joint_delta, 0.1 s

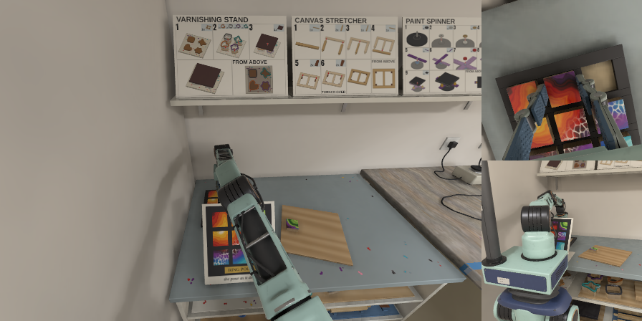R joints -18 78 -28 29 27 65 6, 780 138 922, 21 -1 -98, -2 -100 0, 51. Torso joints 426. Base. Camera 9 126 1585, 85 -8 -52, -9 -100 0

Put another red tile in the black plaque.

R500500501503501496499491 B500500500
